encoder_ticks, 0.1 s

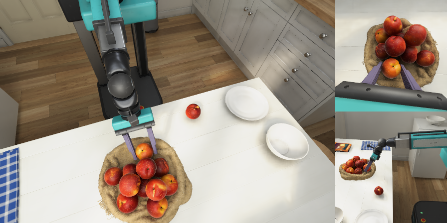R joints 5 81 86 7 -53 -1, 773 -33 56, 47 6 -88, -9 -99 -11, 64. Torso joints 626. Camera 1019 -49 695, -51 20 -84, 34 94 2
2101,2971,86,2125,1440,2041,64,626

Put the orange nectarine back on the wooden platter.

2102,2961,91,2126,1450,2039,62,626
